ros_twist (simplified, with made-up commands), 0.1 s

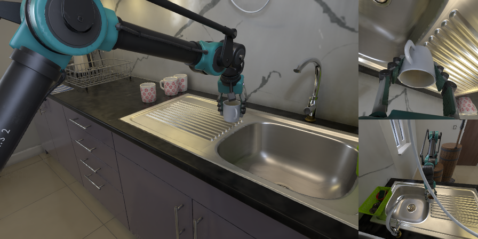R 816 580 86, 14 36 -92, -93 38 0, 65. Camera 614 -264 441, 0 91 -41, 100 -2 -5

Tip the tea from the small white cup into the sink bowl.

twist: {linear: {x: 0.109, y: -0.190, z: 0.004}, angular: {x: 0.01, y: 0.01, z: -0.12}}
gripper: {position: 0.055}
